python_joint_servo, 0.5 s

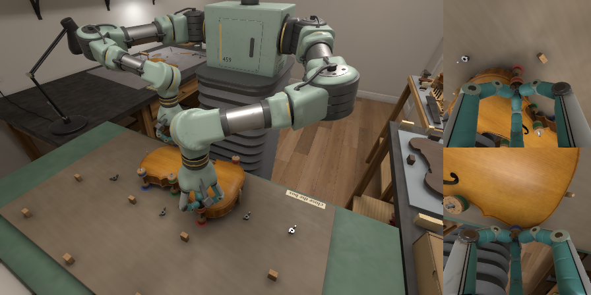R joints 89 33 -107 129 -130 92 -6, 361 -125 914, 0 0 -100, -24 -97 0, 10, tips 0 -17 131, 10 5 131, -10 3 132. L joints 87 22 -101 82 -119 93 20, 558 109 915, 0 0 -100, 98 -21 0, 8, tips 0 13 132, 10 -9 129, -8 -6 132. Torso joints 411. Base. Camera 850 332 1392, -69 -37 -62, -47 88 0
right.servo_j([1.558, 0.584, -1.876, 2.258, -2.266, 1.600, -0.098])
right.gripper.move(0.010)
right.move_thumb(0.000, -0.017, 0.131)
right.move_index(0.010, 0.005, 0.131)
right.move_middle(-0.010, 0.003, 0.132)
left.servo_j([1.521, 0.392, -1.757, 1.423, -2.076, 1.622, 0.341])
left.gripper.move(0.008)
left.move_thumb(0.000, 0.013, 0.132)
left.move_index(0.010, -0.009, 0.129)
left.move_middle(-0.008, -0.006, 0.132)
torso.move(0.411)
base.move(0.000, 0.000, 0.000)

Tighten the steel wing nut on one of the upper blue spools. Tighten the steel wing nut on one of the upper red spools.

right.servo_j([1.363, 0.615, -1.628, 2.249, -2.410, 1.863, 1.086])
right.gripper.move(0.000)
right.move_thumb(0.000, -0.006, 0.123)
right.move_index(-0.009, -0.005, 0.116)
right.move_middle(0.008, -0.005, 0.116)
left.servo_j([1.591, 0.376, -1.881, 1.416, -1.948, 1.503, -0.980])
left.gripper.move(0.000)
left.move_thumb(0.000, -0.002, 0.120)
left.move_index(0.004, 0.001, 0.124)
left.move_middle(0.009, 0.009, 0.113)
